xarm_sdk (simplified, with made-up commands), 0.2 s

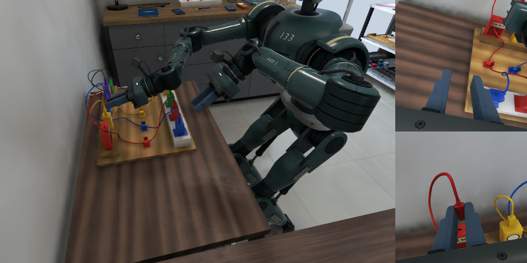R 688 34 179, 95 -1 -31, -1 -100 1, 11. L 435 166 215, 76 0 -65, -1 -100 0, 28. Base. Camera 592 777 614, -20 -76 -62, -97 25 0
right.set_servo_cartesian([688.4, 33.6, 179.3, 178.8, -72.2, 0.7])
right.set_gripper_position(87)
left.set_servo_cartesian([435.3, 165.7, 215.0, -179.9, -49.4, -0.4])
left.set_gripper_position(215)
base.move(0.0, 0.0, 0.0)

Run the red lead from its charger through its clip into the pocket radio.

right.set_servo_cartesian([705.9, 49.7, 149.0, 179.1, -73.8, 1.0])
right.set_gripper_position(2)
left.set_servo_cartesian([436.7, 216.1, 221.9, -179.9, -43.2, 0.1])
base.move(-0.1, 0.0, 0.0)
